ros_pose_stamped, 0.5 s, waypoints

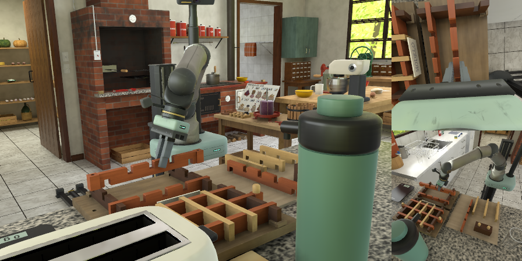R 582 -443 106, -1 -35 -94, -100 1 0, 13. Base. Camera 1372 -896 395, -79 57 -22, 59 81 -3
pose: {position: {x: 0.5820, y: -0.4427, z: 0.1062}, orientation: {x: 0.694, y: -0.698, z: 0.125, w: 0.128}}
gripper: {position: 0.0135}
base: {forward: 0.0000, left: 0.0000, turn_left: 0.000}

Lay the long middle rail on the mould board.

pose: {position: {x: 0.5814, y: -0.4463, z: 0.0935}, orientation: {x: 0.695, y: -0.696, z: 0.127, w: 0.128}}
gripper: {position: 0.0004}
base: {forward: -0.0004, left: 0.0000, turn_left: 0.000}
